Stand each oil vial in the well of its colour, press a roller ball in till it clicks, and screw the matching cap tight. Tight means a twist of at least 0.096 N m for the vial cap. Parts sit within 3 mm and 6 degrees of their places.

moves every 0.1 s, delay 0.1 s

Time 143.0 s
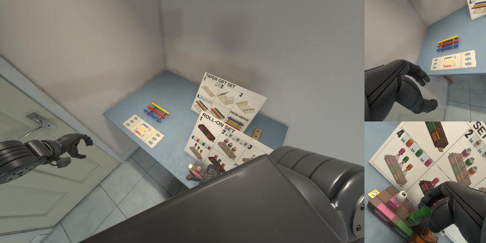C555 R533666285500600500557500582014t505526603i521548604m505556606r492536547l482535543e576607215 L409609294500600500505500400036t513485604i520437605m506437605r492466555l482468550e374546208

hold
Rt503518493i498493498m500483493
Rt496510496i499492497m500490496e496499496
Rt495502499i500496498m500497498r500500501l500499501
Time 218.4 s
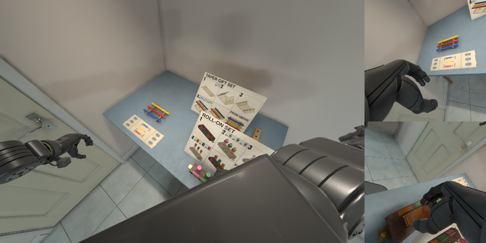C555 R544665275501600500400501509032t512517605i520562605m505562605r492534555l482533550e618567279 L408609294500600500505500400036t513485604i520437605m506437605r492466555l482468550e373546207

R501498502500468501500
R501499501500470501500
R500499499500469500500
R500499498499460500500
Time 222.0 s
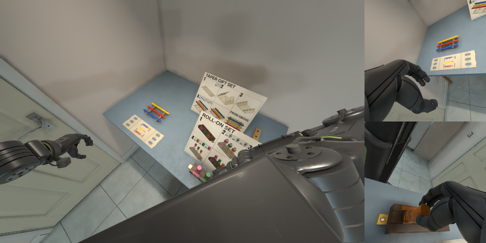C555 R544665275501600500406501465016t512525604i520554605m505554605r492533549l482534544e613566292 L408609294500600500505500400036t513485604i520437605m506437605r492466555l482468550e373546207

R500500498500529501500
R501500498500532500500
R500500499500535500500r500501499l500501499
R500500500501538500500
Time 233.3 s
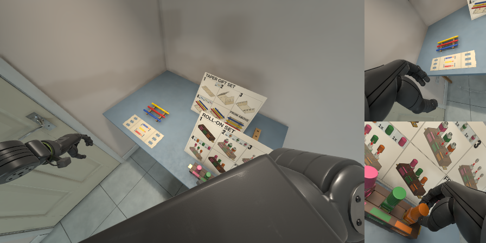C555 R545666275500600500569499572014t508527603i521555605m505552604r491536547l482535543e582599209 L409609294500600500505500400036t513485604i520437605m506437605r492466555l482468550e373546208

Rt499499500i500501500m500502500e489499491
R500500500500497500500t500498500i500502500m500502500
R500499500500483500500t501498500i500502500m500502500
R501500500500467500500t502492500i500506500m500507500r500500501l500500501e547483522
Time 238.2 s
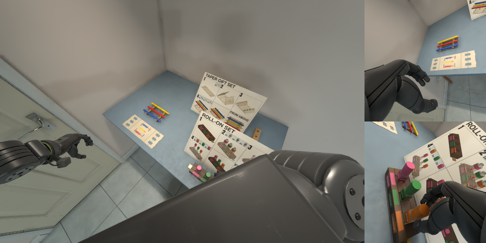C555 R544666275500600500491500600032t512517604i520561605m505562605r492533554l482532549e607585224 L408609294500600500505500400036t513485604i520437605m506437605r492466555l482468550e373546207

hold
hold
R501500500l501500501
Rt501505500i500494500m500494500
Rt501511500i500488500m500489500
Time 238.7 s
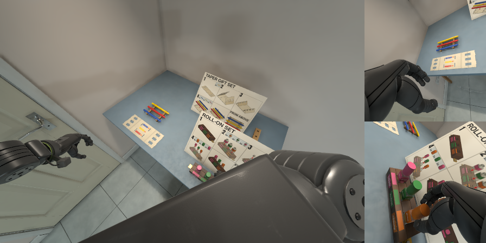C555 R544666275500600500490500600032t512517604i520561605m505562605r491534555l482532550e607585225 L409609294500600500505500400036t513485604i520437605m506437605r492466555l482468550e373546208

Rt500511500i500488500m500488500
Rt500509500i500494500m500495500
Rt501504499i499497499m500499499
Rt502514495i498493497m500495497r500500498l500500498
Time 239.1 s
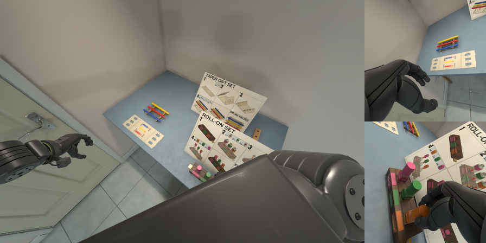C555 R544666275500600500490500600018t512523605i520553606m505553606r491534555l482532550e607585225 L409609294500600500505500400036t513485604i520437605m506437605r492466555l482468550e373546208

Rt503522491i498488495m499490495
R501500500500503500500t503524490i498487495m499489495r500500497l501500498
R501500500500516500500t503524491i498485495m499488495l501500498
R500500500500532500500r500500498e466518465
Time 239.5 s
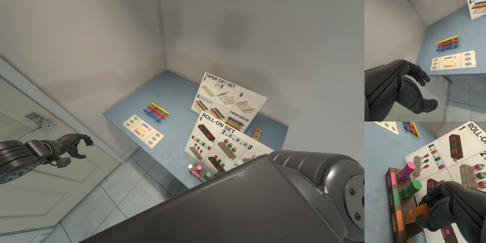C555 R544666275500600500491500600016t513525604i520554605m505553605r491534553l482533548e607585225 L408609294500600500505500400036t513485604i520437605m506437605r492466555l482468550e373546208

R500500499500544500500r500500498l500500498
R500499499500550500500r500500498l500500498
R501500499500551500500t508524490i497487495m500487494r500500498e433526459
R501500499500549500500t510524491r500500498l500501498
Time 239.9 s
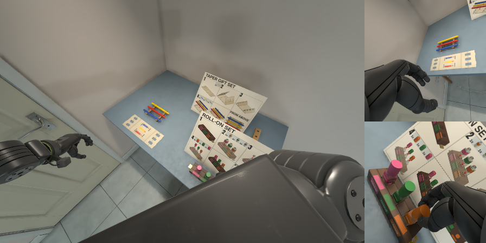C555 R544666276500600500531500595015t507525604i521552606m505553605r492534551l482533546e594591212 L409609294500600500505500400036t513485604i520437605m506437605r492466555l482468550e373546208

R501500499500536499500
Rt515523491m499487494r500501498
hold
Rt517524491m499485494l500501499
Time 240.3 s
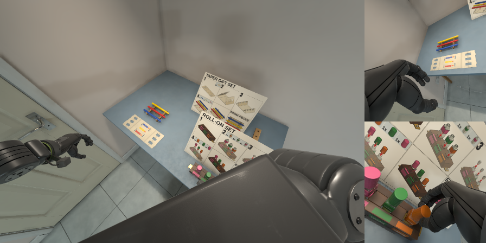C555 R545666275500600500568500573014t504526603i521550605m506554605r492534549l482534544e577597204 L409609294500600500505500400036t513485604i520437605m506437605r492466555l482468550e374546207

hold
Rt518524490m499485493r500501499
Rt510513497i498494498m499492497
R502500499500501500500t499500500i499500500m499500500r500500501l500499500
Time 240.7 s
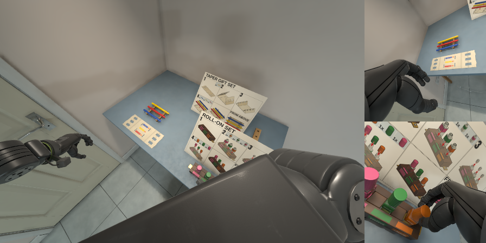C555 R544666275500600500570500572014t506526603i521550605m507554606r492535548l482535543e576598204 L409609294500600500505500400036t513485604i520437605m506437605r492466555l482468550e373546208

Rt499499500i500501500m499501500r500499501
Rt500499500i500502500m500501500
Rt501499500i500503500m500502500
Rt501498500i500503500m500502500
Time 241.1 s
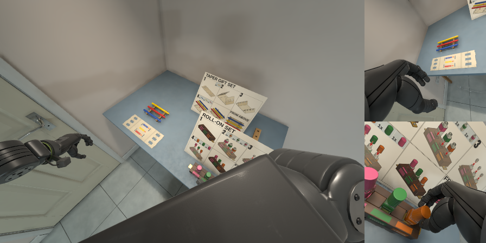C555 R545666275500600500570500571018t504524603i522553605m506556606r492534548l481534543e576598204 L409609294500600500505500400036t513485604i520437605m506437605r492466555l482468550e373546208

R501494500t504491500i500510500m500508499r500500502l500500502
R501483500t506491501i499510500r500500503
R501474500t506494501m499505500l501499505e505492496
R501470500t505498500i499503500e502490493
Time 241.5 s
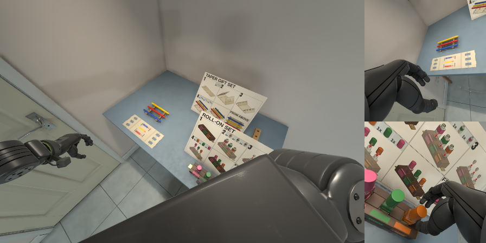C555 R545663275500600500570500571034t508516604i521562605m506563605r492534551l481533545e576597203 L409609294500600500505500400036t513485604i520437605m506437605r492466555l482468550e373546208

R501475500t503500500r500500502e498491492
Re495495493
Rr500500502l500500501
R501498500r500500502l500500501
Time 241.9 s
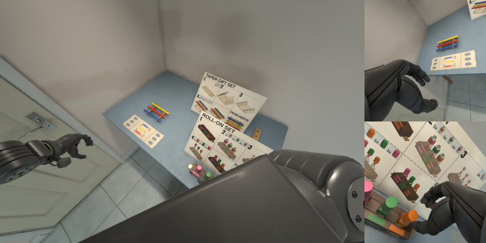C555 R545655275500600500570500571036t512515604i520564605m505564606r492534553l482532549e575595201 L409609294500600500505500400036t513485604i520437605m506437605r492466555l482468550e373546208

hold
Rr500500502
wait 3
R501501501
hold
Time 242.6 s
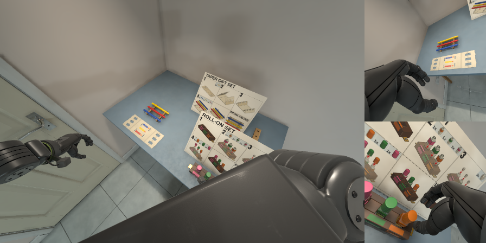C555 R545655275500600500570500571036t512515604i520564605m505564606r492534555l482532550e575594201 L409609294500600500505500400036t513485604i520437605m506437605r492466555l482468550e373546208

hold
hold
R508496502504499497500
R515491505507499493500
R527486510512500488500
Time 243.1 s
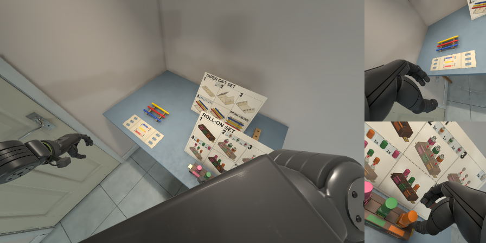C555 R545655276501600501570499571036t512515604i520564605m505564606r492534555l482532550e575594201 L409609294500600500505500400036t513485604i520437605m506437605r492466555l482468550e373546208

R536484514515500485500
R544483518517500484500
R548483520517500484500e521488504
R545485519515500486500e520490505
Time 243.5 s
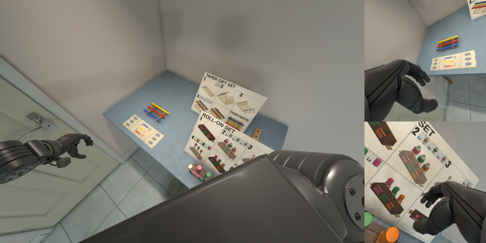C555 R555650280515598515568478570036t512515604i520564605m505564606r492534555l482532550e579591200 L409609294500600500505500400036t513485604i520437605m506437605r492466555l482468550e373546208

R538488516512500488500e518492505
R525492510
R514496505
hold
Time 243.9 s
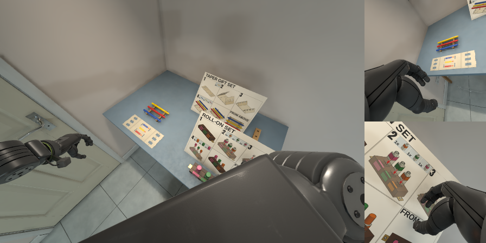C555 R568646286528591529564460566036t512515604i520564605m505564606r492534555l482532550e585588201 L408609294500600500505500400036t513485604i520437605m506437605r492466555l482468550e373546208

R502500500501500499500
hold
hold
hold
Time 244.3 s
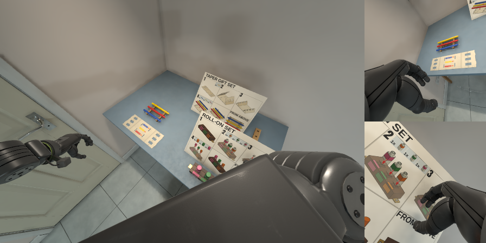C555 R570645286529591530563458565036t512515604i520564605m505564606r492534555l482532550e585587202 L409609294500600500505500400036t513485604i520437605m506437605r492466555l482468550e373546208

hold
hold
hold
hold
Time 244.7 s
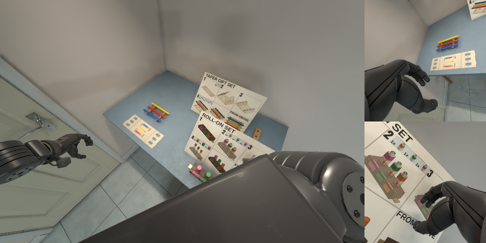C555 R570645286530591530563458565036t512515604i520564605m505564606r492534555l482532550e585587202 L409609294500600500505500400036t513485604i520437605m506437605r492466555l482468550e373546208

hold
hold
hold
hold
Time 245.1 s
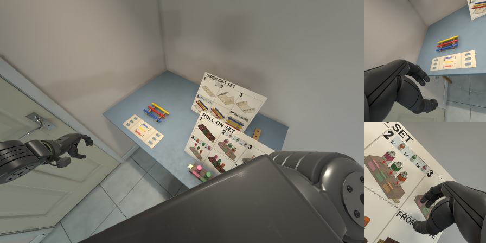C555 R570645286530591530563458565036t512515604i520564605m505564606r492534555l482532550e585588202 L409609294500600500505500400036t513485604i520437605m506437605r492466555l482468550e373546208

done
